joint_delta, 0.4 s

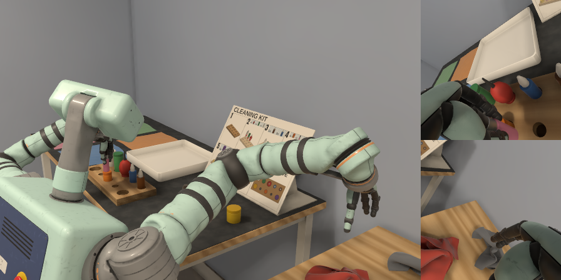R joints 125 13 84 102 -17 -139 -28, 527 -439 1033, 0 0 -100, 100 0 0, 81, tips 13 -10 103, 18 89 104, 3 90 105. L joints 20 84 26 115 103 -116 89, 495 468 927, 0 0 -100, -88 -48 0, 14, tips 12 -24 105, 18 -49 106, 4 -53 106. Torso joints 107. Base. Camera -238 -751 1461, 68 66 -32, 70 -72 0

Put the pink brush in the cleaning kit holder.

R499500500500500500500500 L560474467355425522402486t502484496i499511496m500505498
